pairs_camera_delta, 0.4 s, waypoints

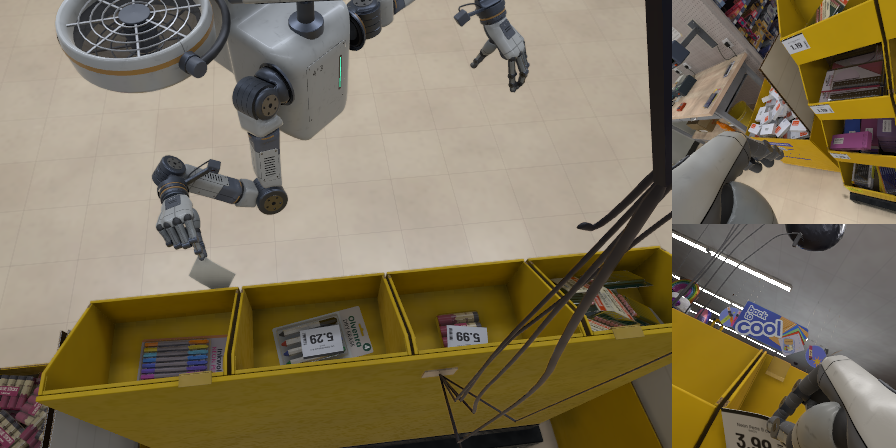R -280 62 1029, 37 93 6, 8 3 -100, 0, tips 20 46 123, 17 55 125, 7 45 63, -10 43 56, -22 41 51. L 394 -370 1240, -1 51 86, -75 -57 33, 96, tips 15 12 123, 21 -106 124, 4 -106 125, -13 -107 122, -28 -104 102. Camera 1323, 1 -51 -86

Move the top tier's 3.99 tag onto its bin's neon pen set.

R: position x=-36 y=-17 z=-47 rotation rx=+8.1 ry=-2.4 rz=-2.1 grip=+1 thumb thumb_x=-2 thumb_y=+22 thumb_z=-12 index index_x=+3 index_y=-22 index_z=-11 middle middle_x=+0 middle_y=-1 middle_z=+1 ring ring_x=+0 ring_y=+0 ring_z=+0 little little_x=+0 little_y=+0 little_z=+0 | L: position x=+0 y=+0 z=-1
